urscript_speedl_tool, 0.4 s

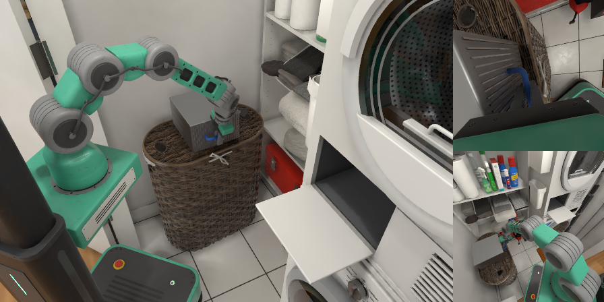R -53 923 1127, -14 95 27, 44 31 -84, 12. Camera 1618, -2 66 75, 100 2 0

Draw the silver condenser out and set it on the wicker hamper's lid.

speedl(in_tool([-0.001, 0.013, 0.024, -0.15, 0.00, -0.02]), a=5)
rq_move(255)
